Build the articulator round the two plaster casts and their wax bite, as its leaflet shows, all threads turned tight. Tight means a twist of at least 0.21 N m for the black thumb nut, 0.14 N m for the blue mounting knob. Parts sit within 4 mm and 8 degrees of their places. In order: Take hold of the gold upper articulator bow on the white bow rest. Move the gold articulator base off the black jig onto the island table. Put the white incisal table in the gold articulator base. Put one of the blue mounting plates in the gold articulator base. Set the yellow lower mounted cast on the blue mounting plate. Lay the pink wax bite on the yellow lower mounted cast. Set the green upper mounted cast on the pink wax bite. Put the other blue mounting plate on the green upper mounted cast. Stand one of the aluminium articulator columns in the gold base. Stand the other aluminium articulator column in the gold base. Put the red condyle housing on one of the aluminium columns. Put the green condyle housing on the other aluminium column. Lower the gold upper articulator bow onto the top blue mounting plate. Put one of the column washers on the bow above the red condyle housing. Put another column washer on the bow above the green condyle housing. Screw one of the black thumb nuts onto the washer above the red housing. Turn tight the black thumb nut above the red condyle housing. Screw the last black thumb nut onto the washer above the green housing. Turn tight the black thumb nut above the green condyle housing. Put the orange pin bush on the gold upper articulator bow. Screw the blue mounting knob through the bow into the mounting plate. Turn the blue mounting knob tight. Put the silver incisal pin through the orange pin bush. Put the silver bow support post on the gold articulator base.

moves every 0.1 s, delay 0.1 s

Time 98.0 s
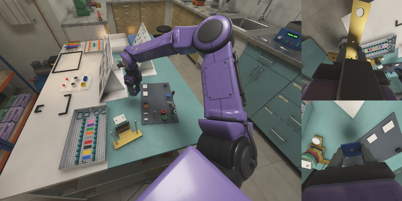C549 R474622367500600501551499586055e542532330 L363575266500600500532500595034e438515230 E460549

R479478431499527500500
R479478431499525500500e490474475 L500499500
R479478433499523500500
R482481441499519500500
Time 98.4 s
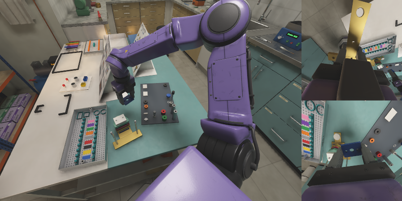C549 R467615344500600501575500566055e539523322 L363575266500600500532500595034e438515230 E460549

R485484452499515500500
R490490466499509500500
R493493478499506500500
R497497488
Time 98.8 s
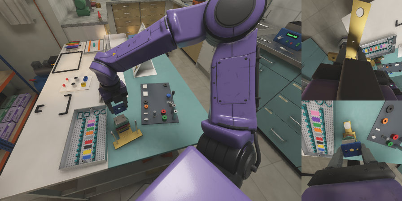C549 R462610329500600500585500553055e537519317 L363575266500600500532500595034e438515230 E460549

hold
hold
hold
hold
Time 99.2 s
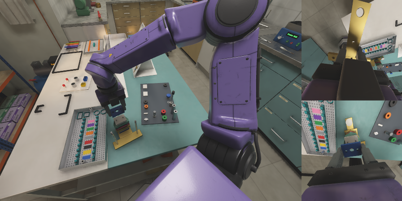C549 R461609327500600500586500551055e537518317 L363575266500600500532500595034e438515230 E460549

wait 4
R500509500
R500519500
R500529501
R500532501499500500500
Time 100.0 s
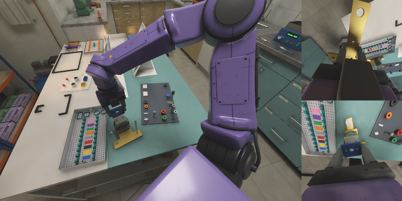C549 R461613327500600500586500551055e535520318 L363575266500600500532500595034e438515230 E460549

R500528501
R500521500
R500515500
R500512499e493502501
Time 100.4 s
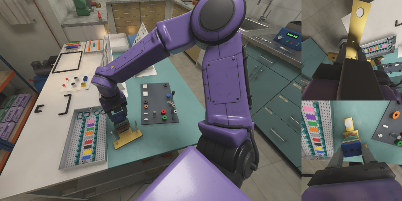C549 R461622327500600499586500551055e532523321 L363575266500600500532500595034e438515230 E460549

hold
hold
hold
R501500500
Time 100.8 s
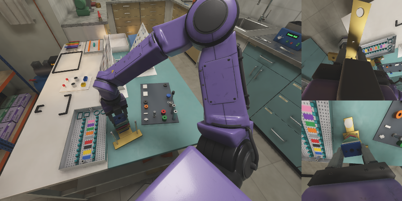C549 R461625327500600499586500551055e531523321 L363576266500600500532500595034e438515230 E460549

hold
R501500500500500500510
R500500500500500500509
hold
